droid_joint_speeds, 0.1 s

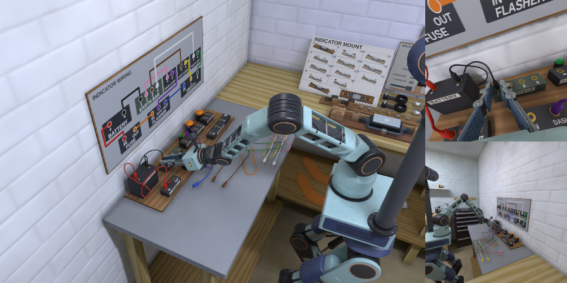R joints -39 51 -33 110 6 -34 28, 723 91 65, 89 -3 -46, -5 -100 -4, 20. Torso joints 340. Base. Camera 147 967 1009, 31 -71 -63, -92 -40 0

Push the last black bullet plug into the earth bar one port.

[-0.08, -0.13, -0.03, 0.20, 0.02, -0.06, -0.04, 0.81, 0.000, 0.000, 0.000, 0.00]
